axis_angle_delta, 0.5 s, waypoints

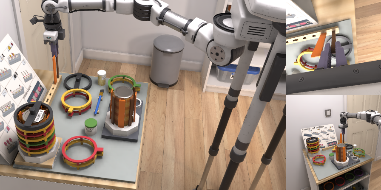R 909 -118 171, 0 0 -100, 2 -100 0, 11. Base. Camera 470 1077 1005, 3 -77 -64, -99 -11 8

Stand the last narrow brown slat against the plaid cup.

position: -0.7 0.5 4.5; rotation: -0.04 -0.02 -1.00 1.0; gripper: 0.0
base: 0.0 0.0 0.0
